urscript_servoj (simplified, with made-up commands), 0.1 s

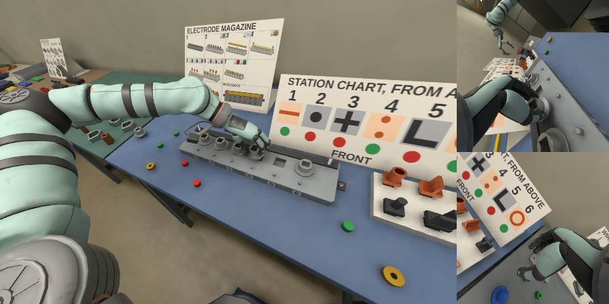R joints 107 99 -75 112 110 -71 49, 564 -322 136, 0 0 -100, 98 21 0, 42, tips 13 12 104, 18 66 105, 3 66 106. L joints 104 90 -87 117 144 -44 -46, 508 177 57, 17 -16 -97, -10 98 -18, 23, tips 12 -22 104, 18 -57 105, 4 -59 105. Torso joints 111. Base. Head 30 32. Camera 235 45 388, 53 43 -73, 48 -86 -16
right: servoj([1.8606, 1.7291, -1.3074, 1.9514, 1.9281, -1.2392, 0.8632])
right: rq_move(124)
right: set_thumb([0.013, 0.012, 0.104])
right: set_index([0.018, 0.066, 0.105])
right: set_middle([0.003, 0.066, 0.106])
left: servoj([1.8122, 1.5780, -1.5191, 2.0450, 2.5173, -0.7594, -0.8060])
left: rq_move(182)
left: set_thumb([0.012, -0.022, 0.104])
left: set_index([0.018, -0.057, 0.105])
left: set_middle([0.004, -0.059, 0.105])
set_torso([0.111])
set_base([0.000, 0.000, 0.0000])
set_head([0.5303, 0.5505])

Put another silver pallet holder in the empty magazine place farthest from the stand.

right: servoj([1.8616, 1.7281, -1.3070, 1.9507, 1.9288, -1.2408, 0.8640])
left: servoj([1.8540, 1.5256, -1.5497, 2.0002, 2.5011, -0.8404, -0.7036])
left: rq_move(229)
left: set_thumb([0.016, -0.045, 0.096])
left: set_index([0.017, -0.043, 0.101])
left: set_middle([0.004, -0.050, 0.102])
set_base([0.000, 0.000, 0.0003])
